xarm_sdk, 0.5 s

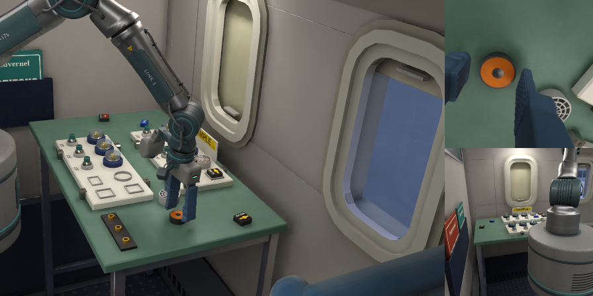R 505 -307 34, -4 12 -99, -24 96 13, 56. Base. Camera -18 -1403 755, 47 78 -41, 88 -47 9
arm.set_servo_cartesian([504.7, -307.1, 34.1, 172.6, -0.3, -165.8])
arm.set_gripper_position(525)
base.move(0.0, 0.0, 0.0)

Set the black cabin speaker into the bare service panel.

arm.set_servo_cartesian([505.7, -309.4, 21.1, 173.1, -0.3, -165.8])
arm.set_gripper_position(468)
